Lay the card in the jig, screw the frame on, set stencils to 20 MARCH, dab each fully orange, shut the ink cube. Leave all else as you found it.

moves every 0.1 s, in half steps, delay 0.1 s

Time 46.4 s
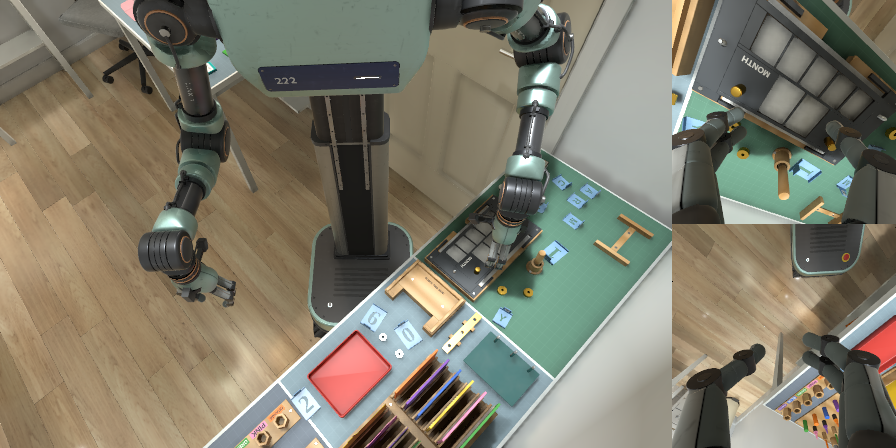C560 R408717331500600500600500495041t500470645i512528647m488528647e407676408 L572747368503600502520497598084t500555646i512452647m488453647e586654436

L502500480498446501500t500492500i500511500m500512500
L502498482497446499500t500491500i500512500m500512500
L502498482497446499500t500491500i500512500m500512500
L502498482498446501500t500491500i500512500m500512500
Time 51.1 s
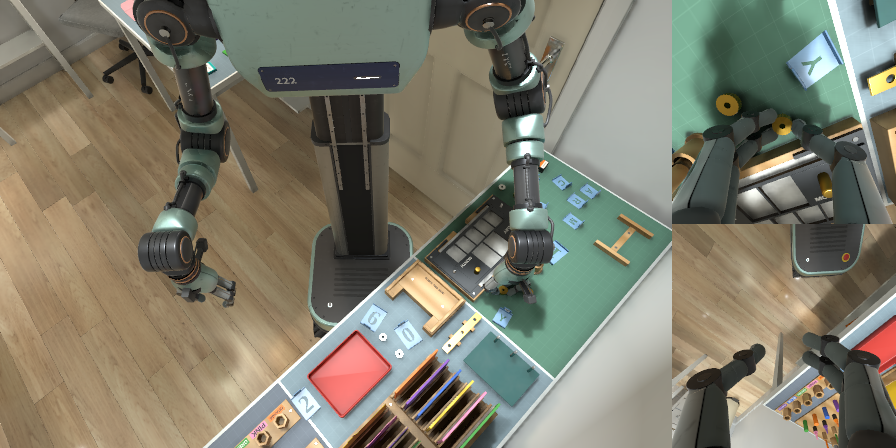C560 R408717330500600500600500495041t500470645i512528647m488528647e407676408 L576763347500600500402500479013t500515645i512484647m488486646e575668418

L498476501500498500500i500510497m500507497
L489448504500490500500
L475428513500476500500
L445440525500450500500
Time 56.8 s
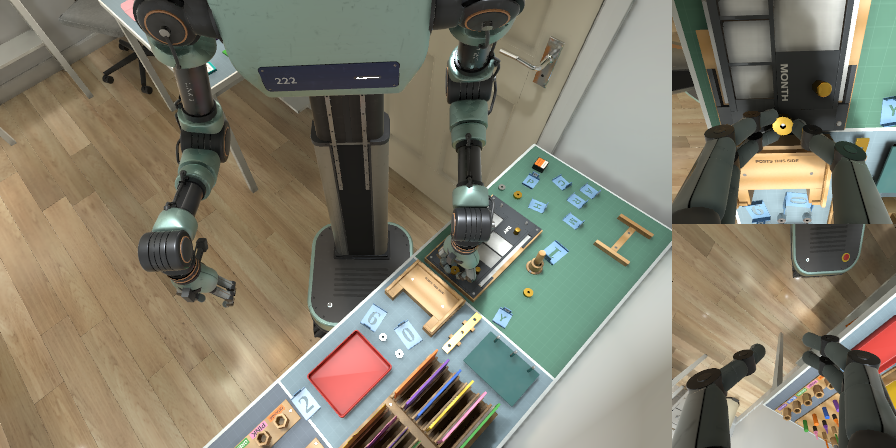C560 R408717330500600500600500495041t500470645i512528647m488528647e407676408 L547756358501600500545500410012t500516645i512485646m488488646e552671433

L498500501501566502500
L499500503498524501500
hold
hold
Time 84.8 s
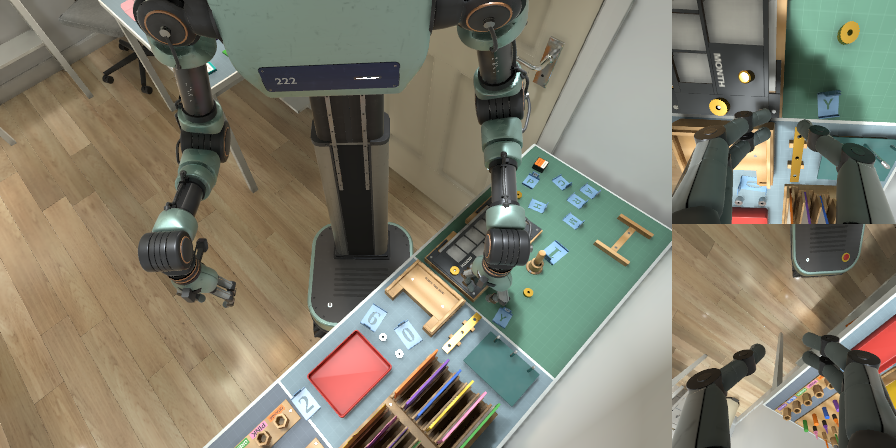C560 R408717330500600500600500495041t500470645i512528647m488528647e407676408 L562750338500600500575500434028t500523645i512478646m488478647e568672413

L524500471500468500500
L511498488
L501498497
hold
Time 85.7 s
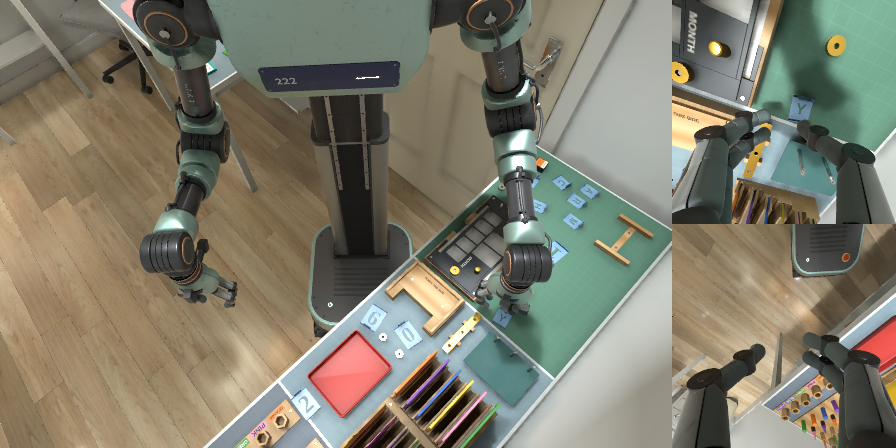C560 R411717329500600501600500498041t500470645i512528647m488528647e407676407 L569751336500600501588501453028t500523645i512478646m488478647e569672417

B476494550
B480495541
B488497526
hold
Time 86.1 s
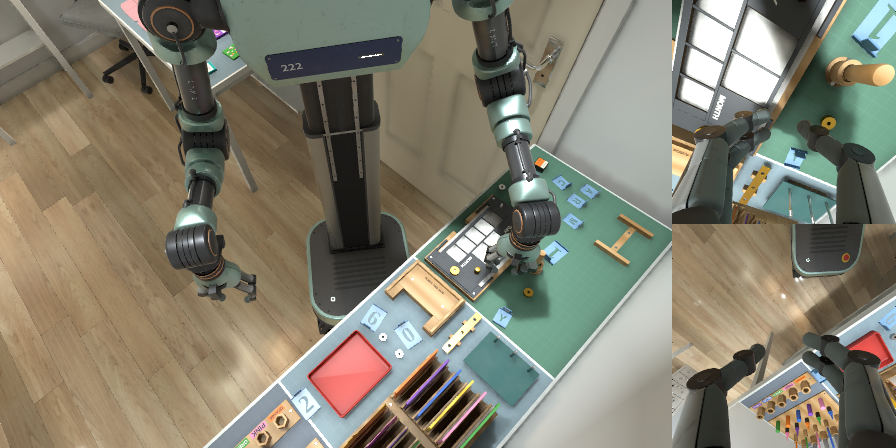C560 R421716332500600500599500512041t500470645i512528647m488528647e407676407 L577750360500600500594500465028t500523645i512478646m488478647e567672436

hold
hold
hold
hold
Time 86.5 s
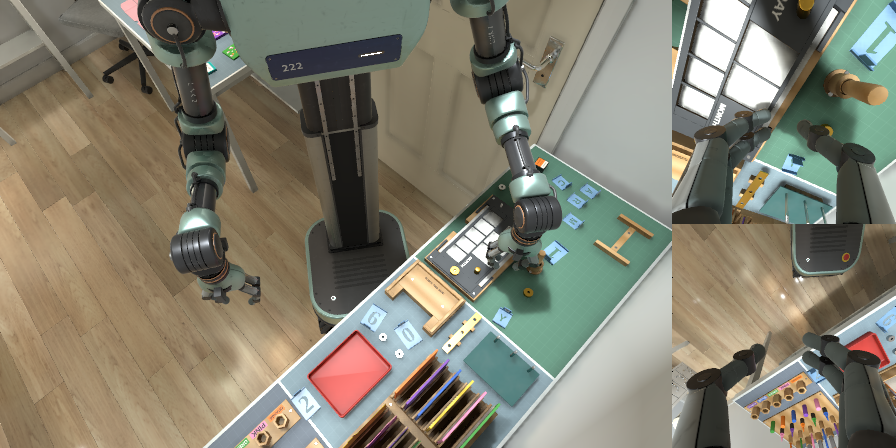C560 R422717329500600501599500512041t500470645i512528647m488528647e408676406 L578751358500600500594501465028t500523645i512478646m488478647e567672435

hold
hold
hold
hold
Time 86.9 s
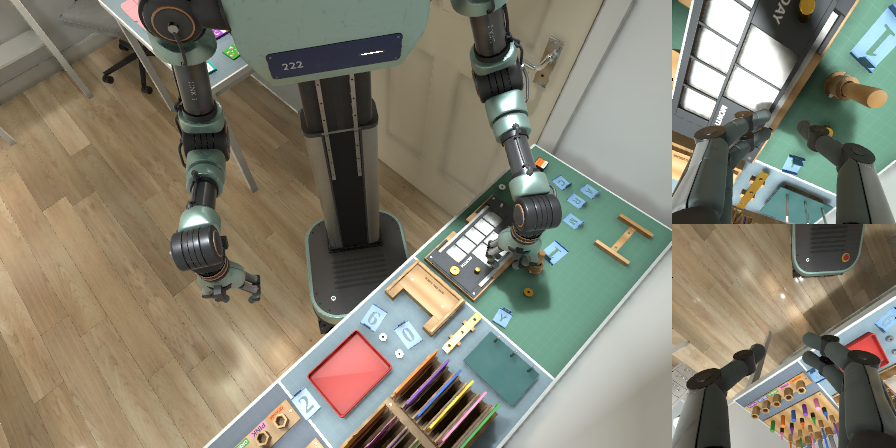C560 R422717331500600500599500512041t500470645i512528647m488528647e407676406 L577750360500600500594500465028t500523645i512478646m488478647e567672436

hold
L499502504500466500500
L501504508500432500500
L501506510500412500500
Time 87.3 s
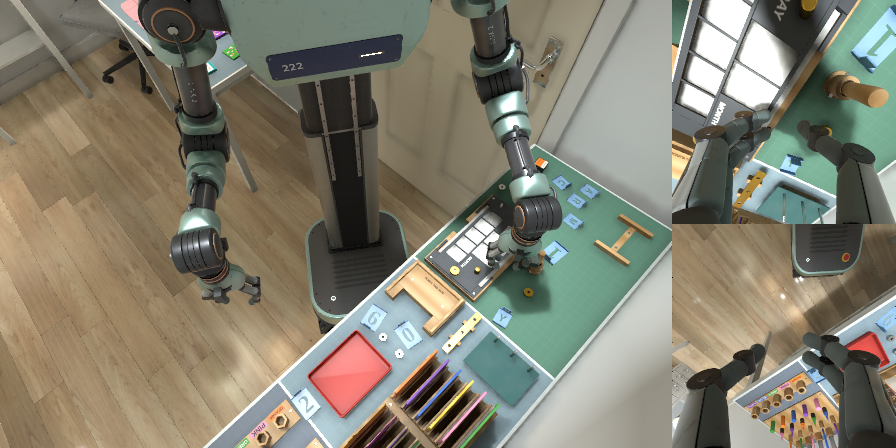C560 R422717330500600500599500512041t500470645i512528647m488528647e408676407 L578751359500600500598500482028t500523645i512478646m488478647e567672436

L503506508500406500500
L503508508500402500500
L502508506500402500500
L506506500500404500500
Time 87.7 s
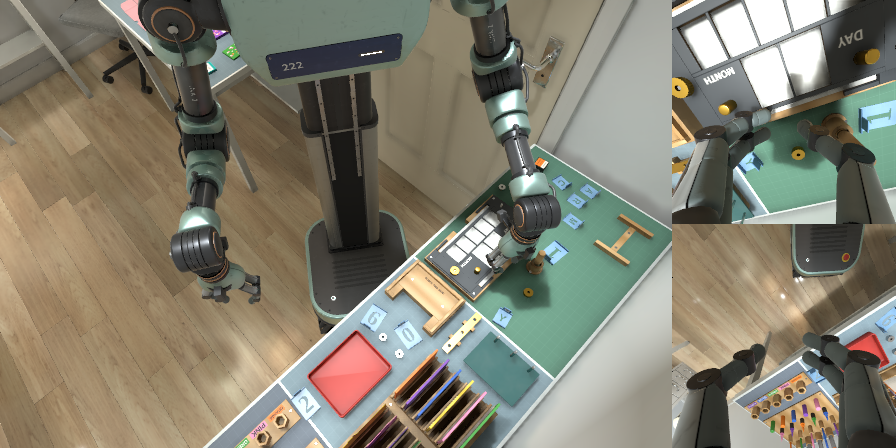C560 R422717330500600500599500512041t500470645i512528647m488528647e408676406 L578753361499600500587500549028t500523645i512478646m488478647e568672436

L510506492500404500500
L519508481500404500500
L525508468500404500500
L530506460500402500500
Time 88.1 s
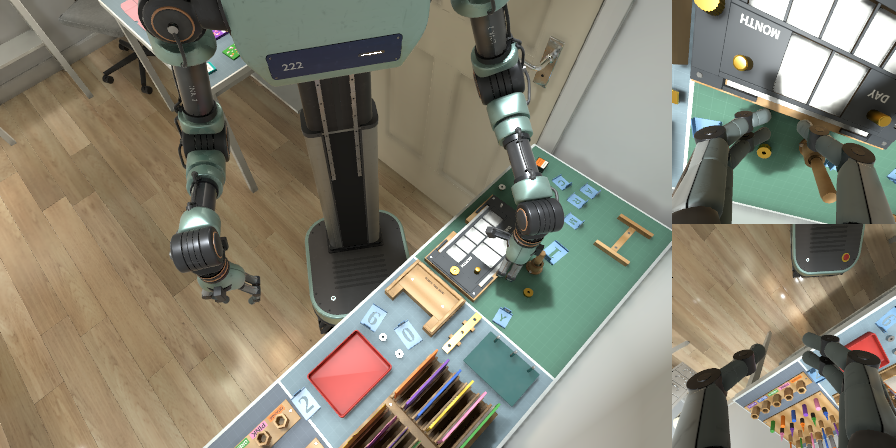C560 R422717331500600500599500512041t500470645i512528647m488528647e407676406 L581755358499600500533500594028t500523645i512478646m488478647e569672431

L530506460500404500500
L529506462499408498500
L526504465499416498500
L522504471500430500500
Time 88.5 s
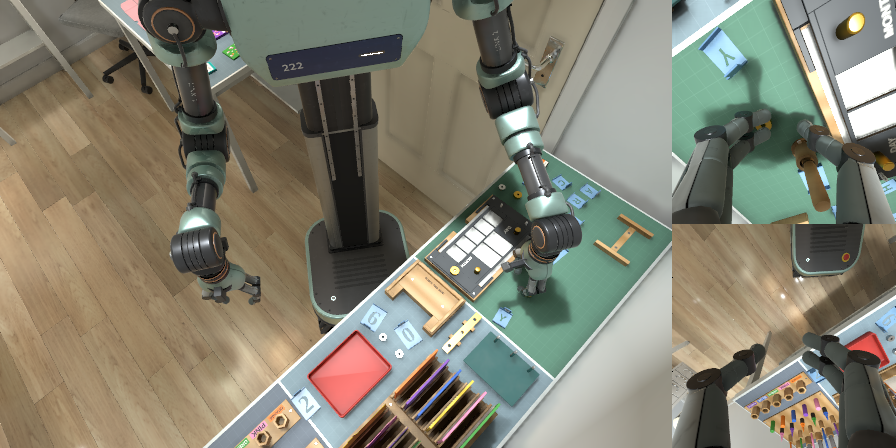C560 R422717330500600500599500512041t500470645i512528647m488528647e407676407 L588757349500600500465500594028t500523645i512478646m488478647e570672421

L517502477500446500500
L509500488500470500500
hold
L499498503
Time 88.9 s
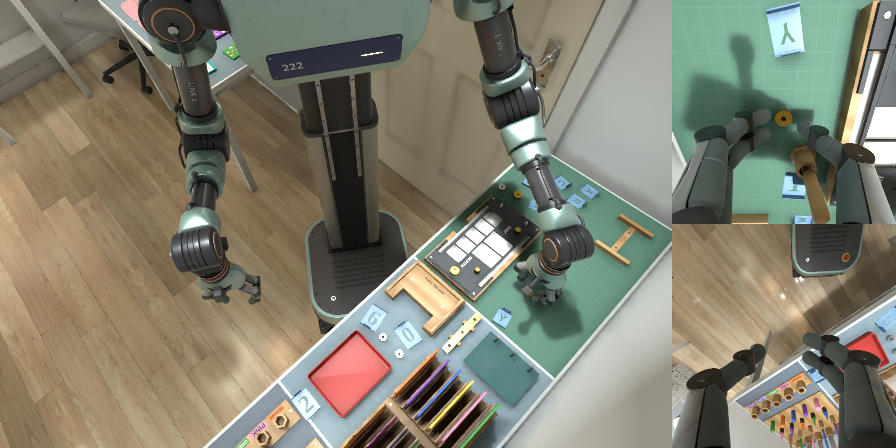C560 R422717330500600500599500512041t500470645i512528647m488528647e407676407 L591758345500600500436500577028t500523645i512478646m488478647e571672417

hold
hold
hold
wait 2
L501512502
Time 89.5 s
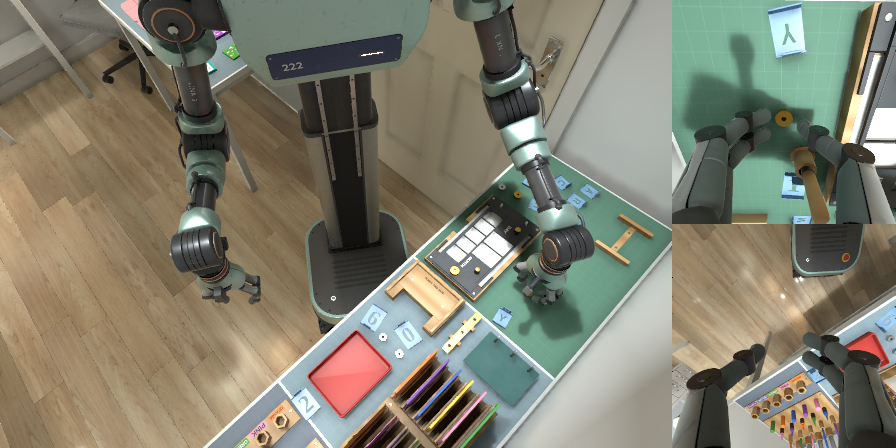C560 R422717330500600500599500512041t500470645i512528647m488528647e407676407 L591758345500600500436500577028t500523645i512478646m488478647e571672417

L501524502
L501526502
L499518503
L499510503
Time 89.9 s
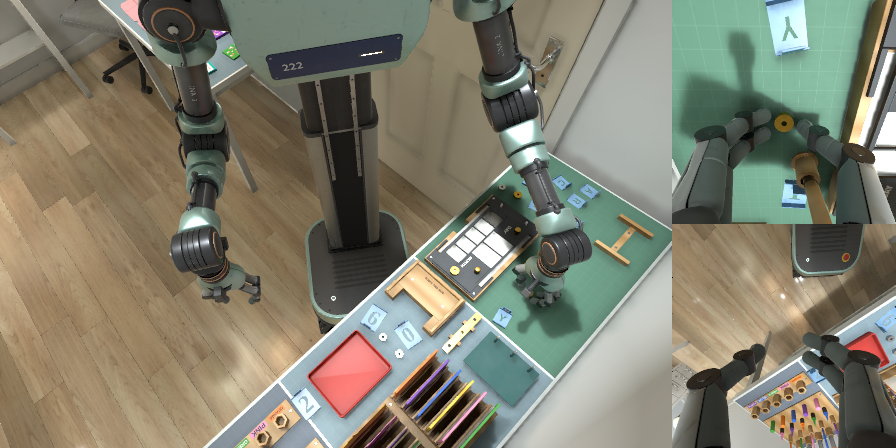C560 R422717330500600500599500512041t500470645i512528647m488528647e407676407 L591762345500600500436500577028t500523645i512478646m488478647e569672414

L499502503499500498500
hold
Lm500499500
Lt500497500i500504500m500504500
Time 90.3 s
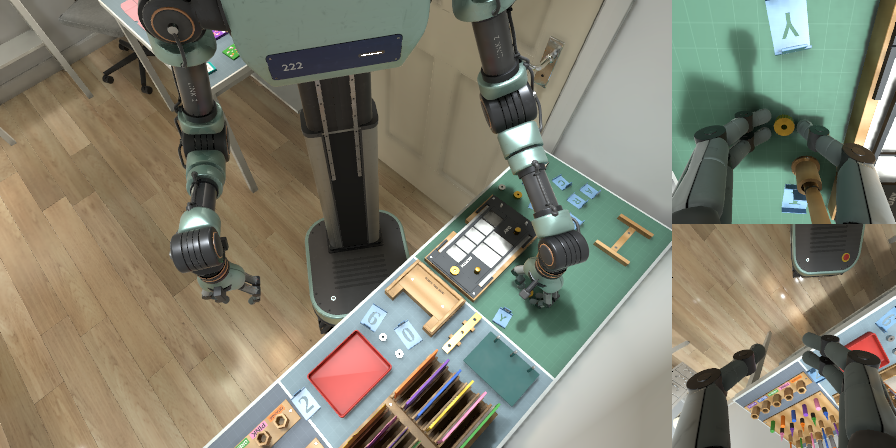C560 R422717330500600500599500512041t500470645i512528647m488528647e407676407 L591763345501600500436500577028t500523645i512478646m488478646e569672414

Lt500496500m500505500
Li500504500
Lt500496500i500504500m500505500
Lt500496500i500504500m500505500
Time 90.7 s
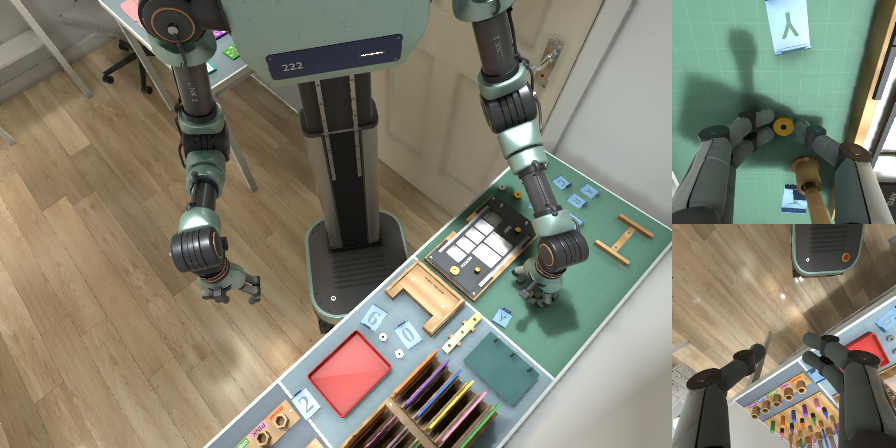C560 R422717330500600500599500512041t500470645i512528647m488528647e407676407 L591763345500600500436500577020t500519645i512482646m488482646e569672414

Lt500496500i500504500m500505500
Lt500501500i500505500m500505500
Lt500498499i500501499m500501499
Lt500493497i500504498m500504498
Lt500487495i500507497m500507497
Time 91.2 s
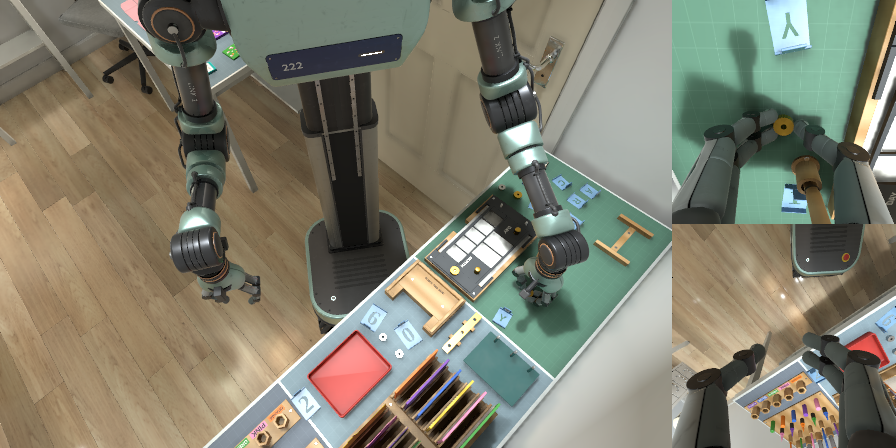C560 R422717330500600500599500512041t500470645i512528647m488528647e407676407 L591763345500600500436500577015t500518645i512485646m488486646e569672414

L500498500t500487495i500508497m500508497
L500488500m500509497
L495480504500492500500i500509497
L474476516500458500500t500490496
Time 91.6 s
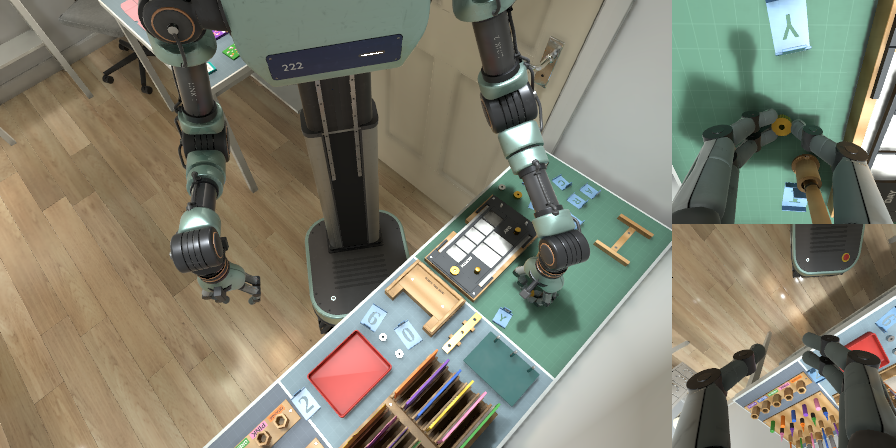C560 R422717330500600500599500512041t500470645i512528647m488528647e407676407 L591761345500600500435500576013t500516644i512485646m488486646e569672416

L452474525500422500500
L440474534500404500500
L439472536500398500500
L454474546500396500500
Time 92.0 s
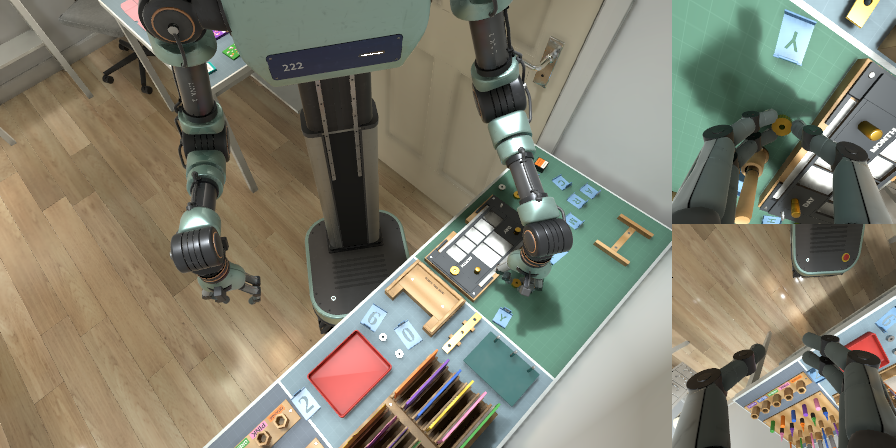C560 R422717331500600500599500512041t500470645i512528647m488528647e407676407 L579756351500600500402500520013t500516644i512485646m488486646e565674426

L475476557500396500500
L510476577500398500500
L541476594498404501500
L559478602498408501500
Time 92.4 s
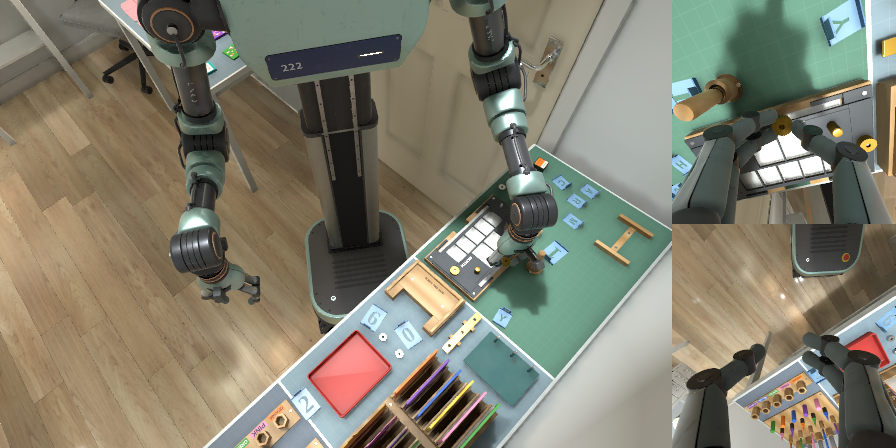C560 R421717330500600500599500512041t500470645i512528647m488528647e407676406 L580751367501600500414501449013t500516644i512485646m488486646e571669443

L562480604501412502500
L559482596501418502500
L552488583500428500500
L535506558500450500500
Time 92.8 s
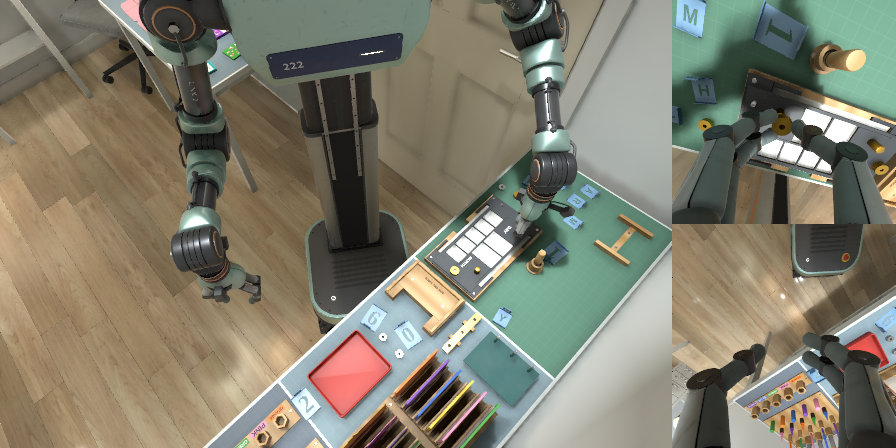C560 R422717331500600500599500512041t500470645i512528647m488528647e407676406 L593748387500600500458500409013t500516644i512485646m488486646e591651457

L519522536500470500500
L505518515500486500500
L502506506
hold
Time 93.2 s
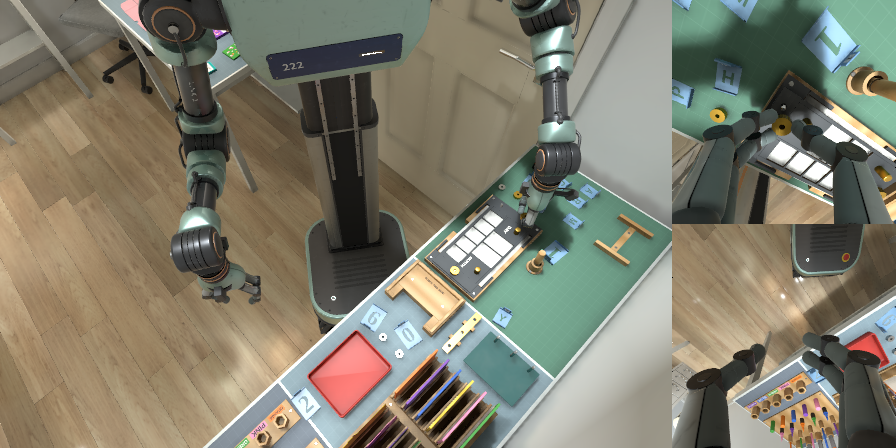C560 R422717330500600500599500512041t500470645i512528647m488528647e408676406 L595751392500600500472500404013t500516644i512485646m488486646e592649458

hold
L498498501
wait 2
L497496499
hold
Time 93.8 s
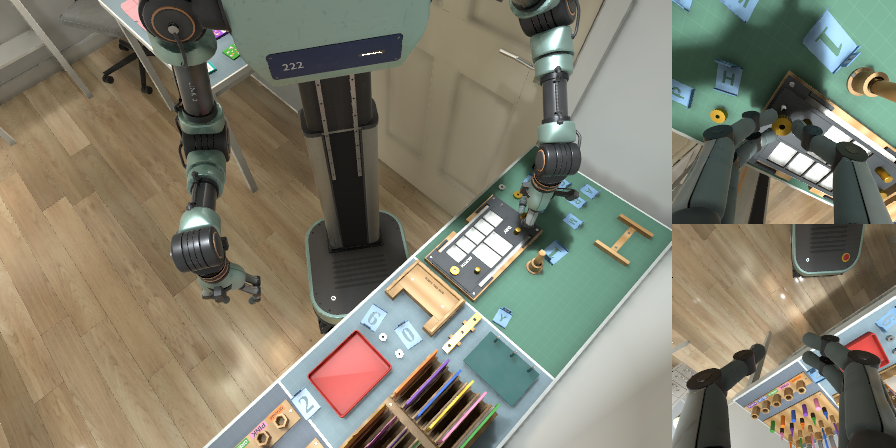C560 R422717331500600500599500512041t500470645i512528647m488528647e408676406 L595751392500600500471500404013t500516644i512485646m488486646e592649458

L498498501
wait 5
L508504499
L516512497
L511516496
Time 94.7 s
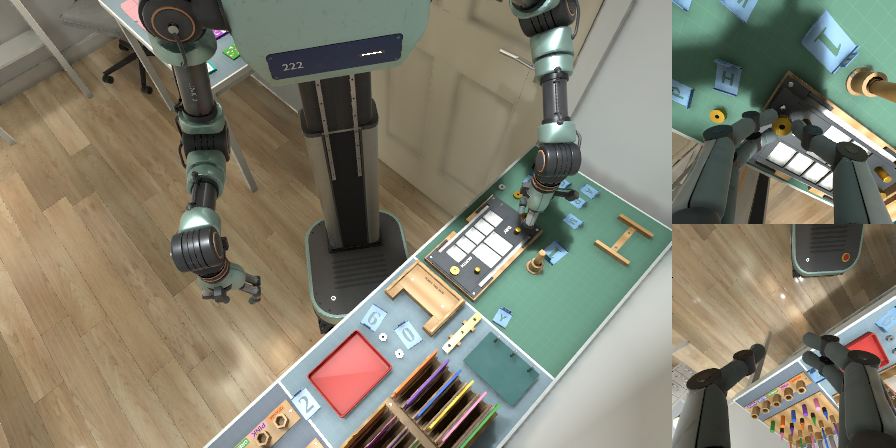C560 R422717331500600500599500512041t500470645i512528647m488528647e408676406 L597752391500600500471500404013t500516644i512485646m488486646e591650457

L506518498
L503514501
L499512503
hold
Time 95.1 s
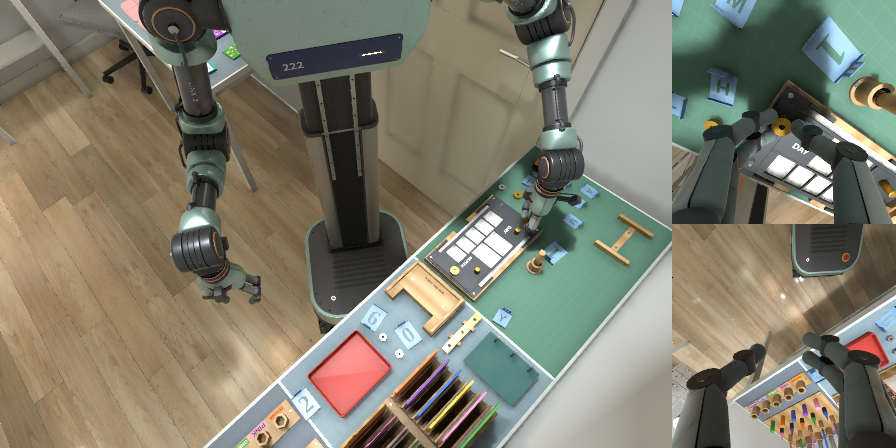C560 R422717330500600500599500512041t500470645i512528647m488528647e408676406 L598755391500600500471500404013t500516644i512485646m488486646e589653456

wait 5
L501500502
hold
hold
L501498502500542500500
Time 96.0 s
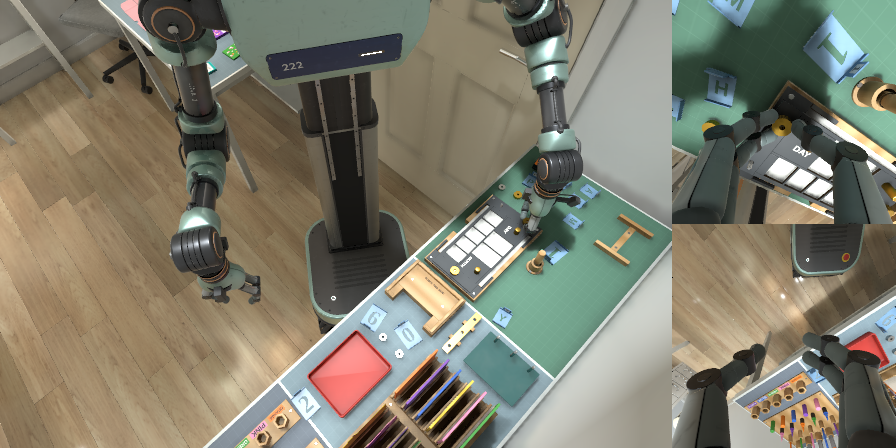C560 R422717331500600500599500512041t500470645i512528647m488528647e408676406 L598756391500600500471500404013t500516644i512486646m488486646e588653456

L501498502500586500500
L501500502499602498500
L501500502499600498500
L500498500500604500500
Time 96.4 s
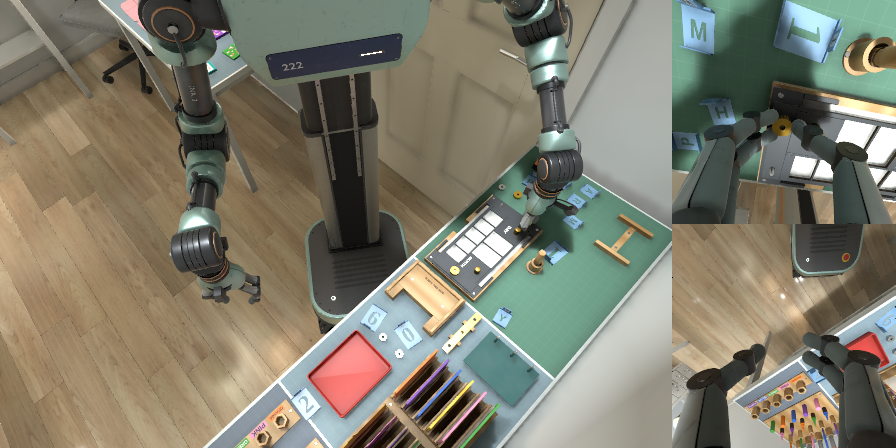C560 R422717331500600500599500512041t500470645i512528647m488528647e408676406 L598756391500600500423500436013t500516645i512486646m488486646e588653456

L502498499500602500500
L502498499500604500500
L502498499500602500500
L501498497500602500500
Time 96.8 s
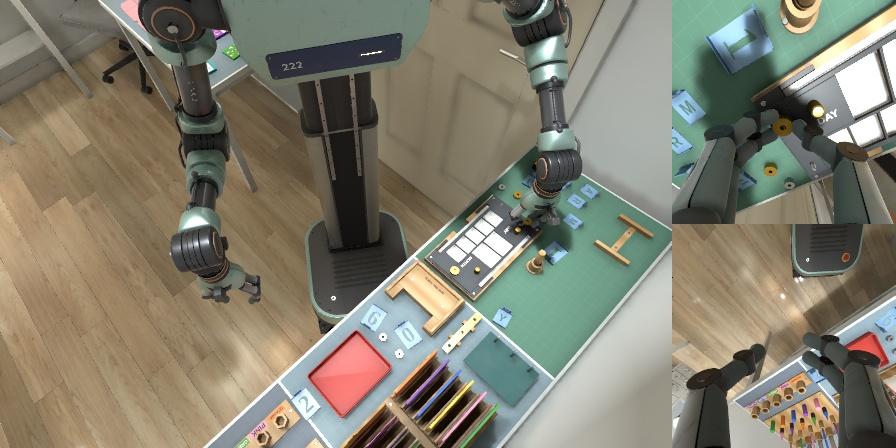C560 R422717331500600500599500512041t500470645i512528647m488528647e408676406 L598756391500600500400500507013t500517645i512486646m488487646e588653456

L501498497500602500500
L501498497498602501500
L501498497498602501500
L499498496500602500500
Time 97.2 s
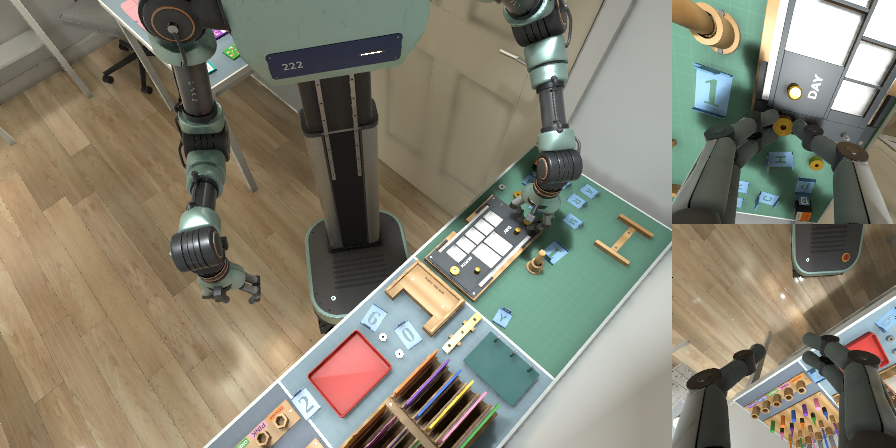C560 R422717331500600500599500512041t500470645i512528647m488528647e408676406 L598756391500600500432500574013t500517645i512486646m488487646e589653456

L499498496500604500500
L499498496500600500500
L499498496500596500500
L497498497498560501500
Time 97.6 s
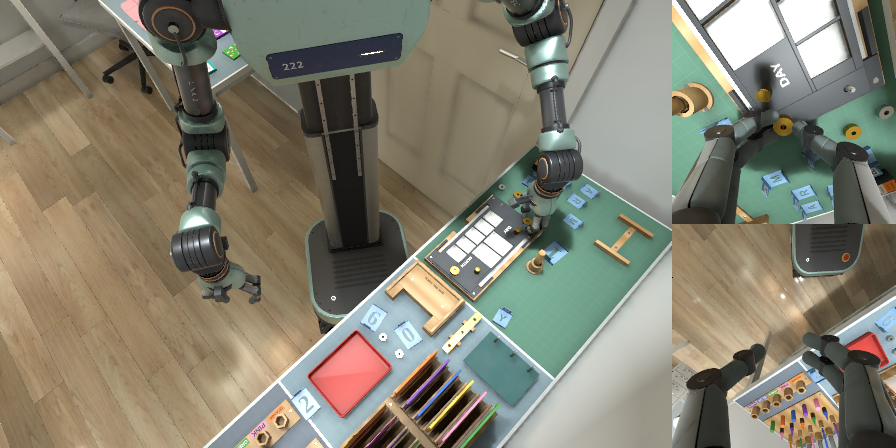C560 R422717331500600500599500512041t500470645i512528647m488528647e408676406 L598756391500600501509499600013t500517645i512486646m488488646e588653456

L497498497498524501500
hold
hold
L497492499t500491497i500505498m500505498
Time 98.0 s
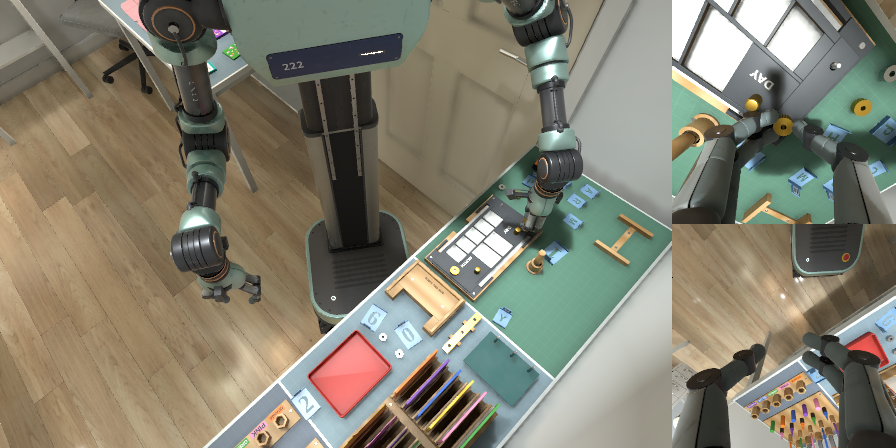C560 R422717331500600500599500512041t500470645i512528647m488528647e408676406 L598756391500600500520500598013t500517645i512486646m488488646e589653456

L498486501500492500500t500497499i500502499m500502499
L498488501500456500500t500501500i500499500m500499500
L498490501500416500500t500502500i500498500m500498500
L499494503500396500500t500502500i500497500m500497500
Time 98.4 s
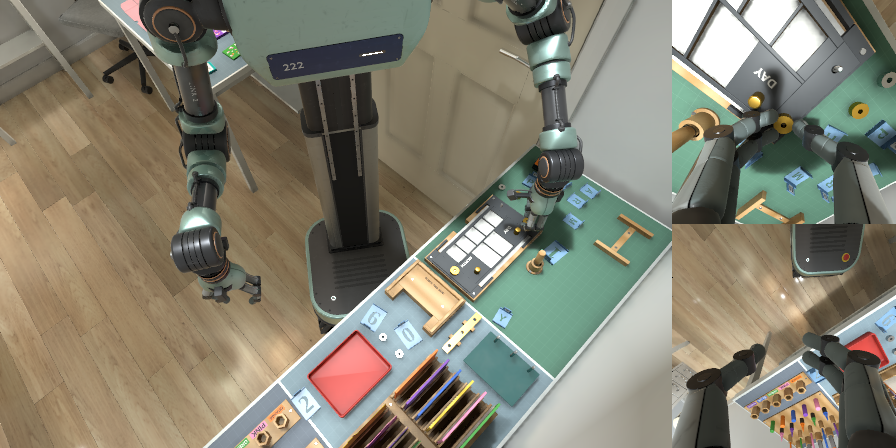C560 R422717330500600500599500512041t500470645i512528647m488528647e408676406 L598755391500600500498500600015t500519645i512486646m488487646e590652457

L499498503500394500500
L499500503500394500500i500497500m500496500
L499500503500394500500i500497500m500496500
L499498503499394498500t500501500
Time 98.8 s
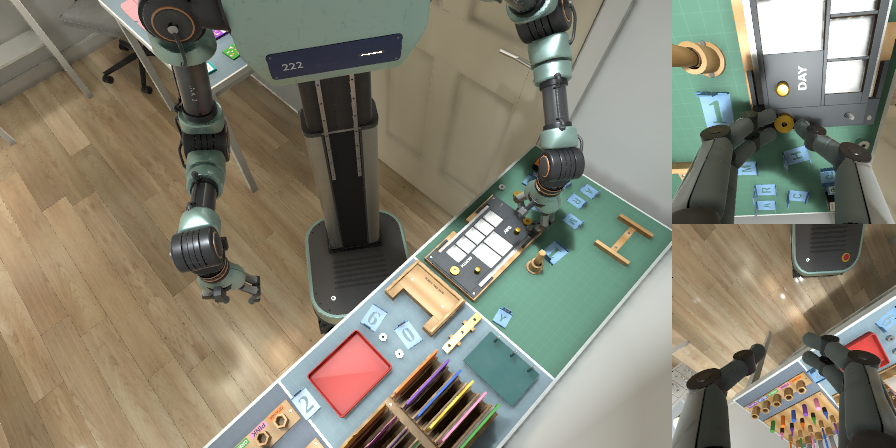C560 R422717330500600500599500512041t500470645i512528647m488528647e408676406 L598755391500600500428500569020t500520645i512482646m488483646e590652457

L499498503499394498500m500497500
L499498503500392500500
L498498501500394500500
L498498501500396500500
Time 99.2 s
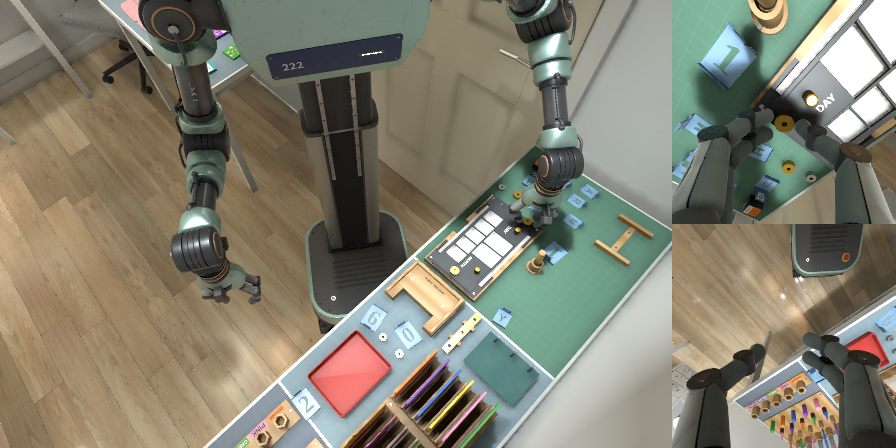C560 R422717331500600500599500512041t500470645i512528647m488528647e408676406 L598755391500600500400500497023t500521645i512481646m488480646e590652457

L498498501500394500500
L499498503500392500500
L499498503499392498500
L499498503499394498500
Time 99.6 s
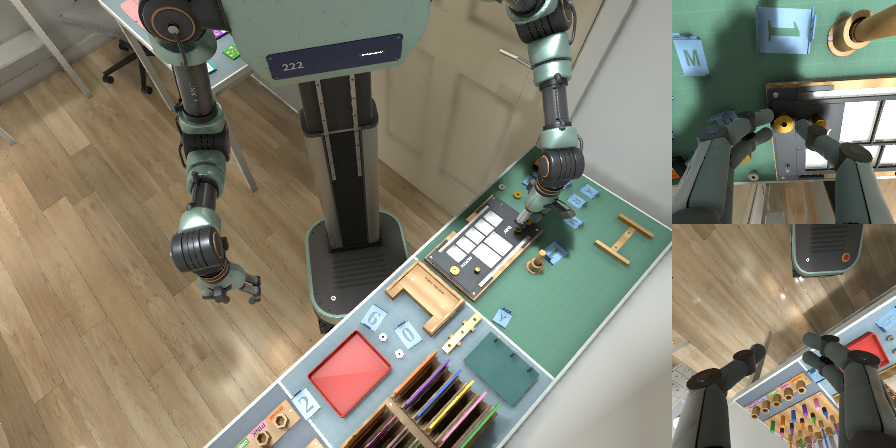C560 R422717330500600500599500512041t500470645i512528647m488528647e408676406 L598754391500600500432500427024t500521645i512481646m488480646e590652457

L498498501500402500500
L498498501500438500500
hold
L499498503500496500500
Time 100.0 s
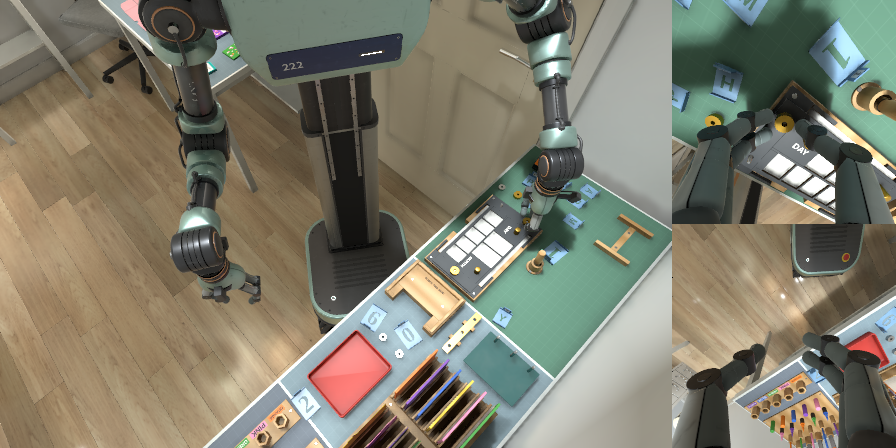C560 R422717331500600500599500512041t500470645i512528647m488528647e408676406 L598754391500600500482500402024t500521645i512481646m488480646e590652457

hold
hold
L500504500t500496500i500503500m500503500
L500510500t500495500m500504500
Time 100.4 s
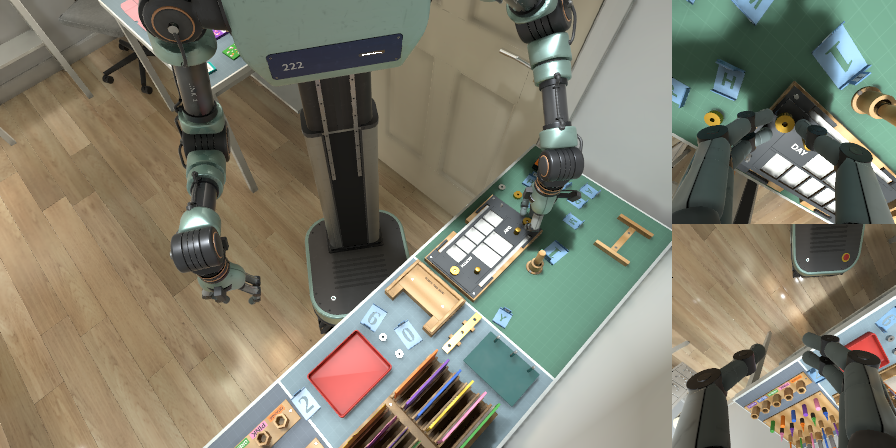C560 R422717331500600500599500512041t500470645i512528647m488528647e408676406 L598755391500600500483500402024t500521645i512481646m488480646e590652457

Li500503500
L499502503498508501500t500501500i500503501m500504501
L499500503498544501500i500503501m500504501
L499500503499584498500i500504501m500504501
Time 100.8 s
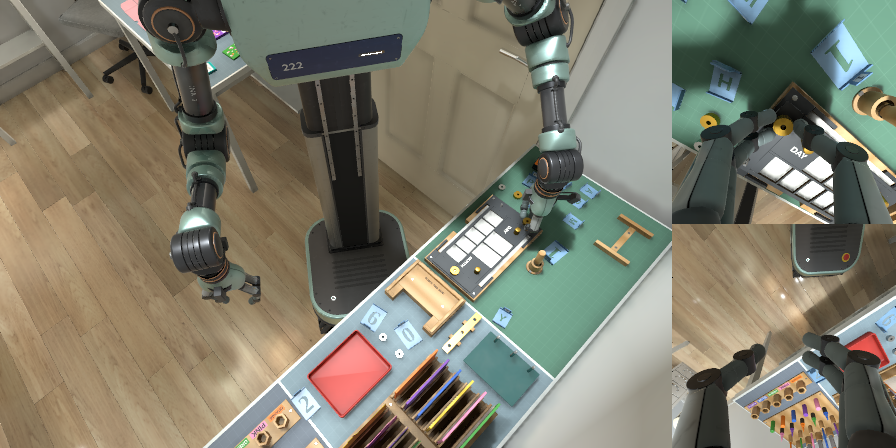C560 R422717330500600500599500512041t500470645i512528647m488528647e408676406 L598756391500600500476500403018t500519646i512484646m488484647e589653456

L499498503499602498500i500505500m500506500
L498498501500606500500i500506500m500506500
L498498501500606500500i500502499m500502499
L497498499500608500500t500494498i500504498m500503498
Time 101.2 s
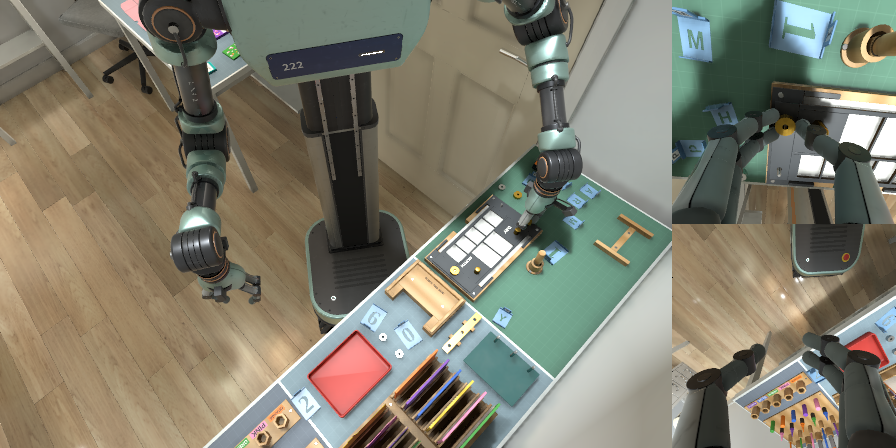C560 R422717331500600500599500512041t500470645i512528647m488528647e408676406 L598756392500600500417500444016t500521646i512487648m488489648e589653457

L497498499500608500500t500490497i500507497m500505497
L497498499500600500500t500488496i500510496m500508497
L498496501500576500500m500508497
L498496501500550500500i500511496
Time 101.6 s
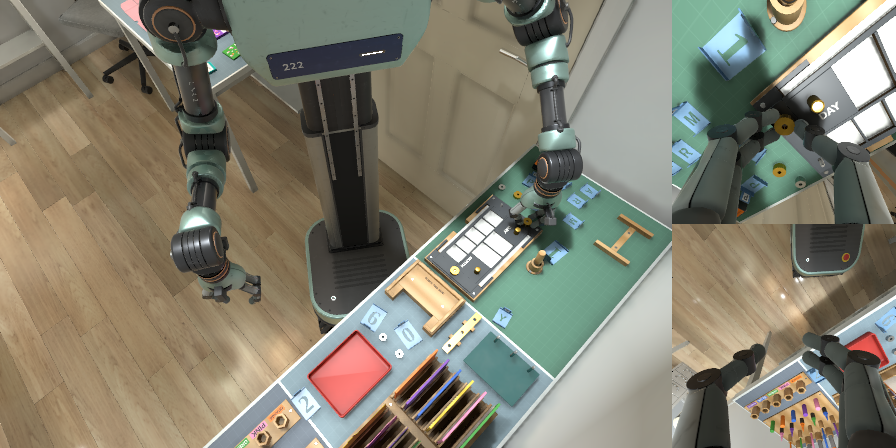C560 R422717331500600500599500512041t500470645i512528647m488528647e408676406 L598756391500600500401500517013t500518645i512487647m488489647e589653456

L498498501500538500500
L498496501500534500500
L498496501500534500500
L498498501500540500500
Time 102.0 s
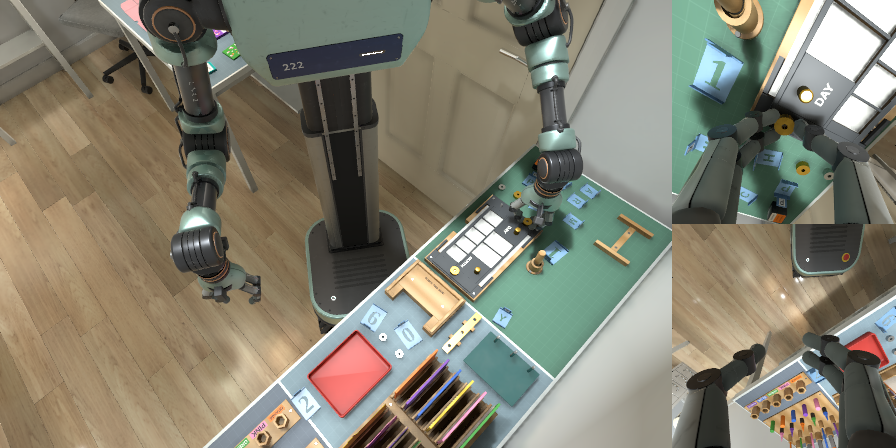C560 R422717331500600500599500512041t500470645i512528647m488528647e408676406 L598756391500600500410500544013t500518645i512487647m488489647e589653456

L496496501500564500500t500494498i500508497m500505498
L496496501500590500500
L496498501500602500500t500493498i500509497m500506498
L496498501500606500500t500492497i500510496
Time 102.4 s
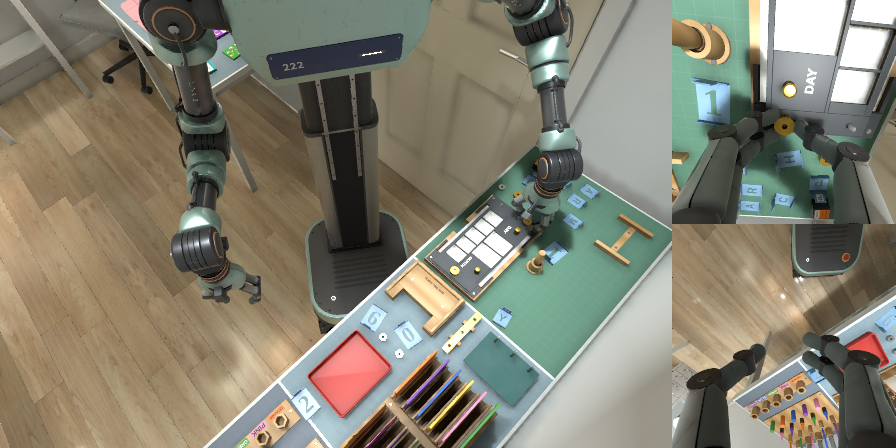C560 R422717330500600500599500512041t500470645i512528647m488528647e408676406 L598756391500600500446500584013t500519645i512487647m488489647e589653456

L497496503500606500500t500490496m500508497
L497496503500598500500i500511496
L497498503500564500500
L497496503500524500500
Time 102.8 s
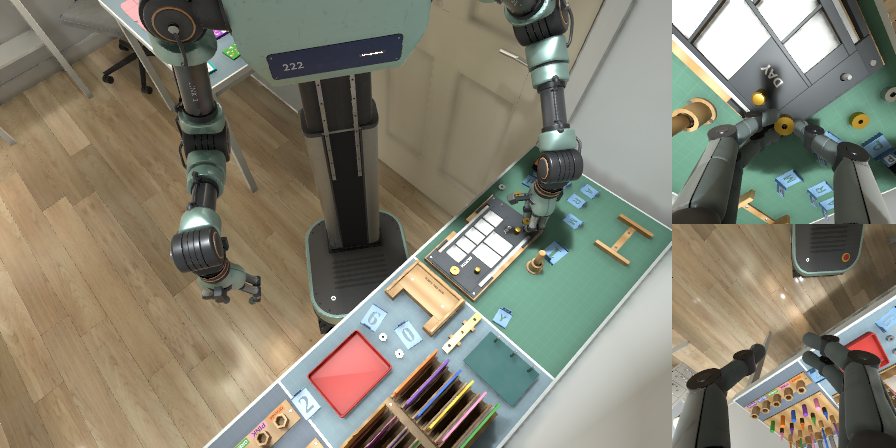C560 R422717330500600500599500512041t500470645i512528647m488528647e408676406 L598756391500600500516500599013t500518645i512487647m488489647e589653456

L497496503
hold
Lt500493498i500508497m500506498
L497492503t500498499i500503499m500502499
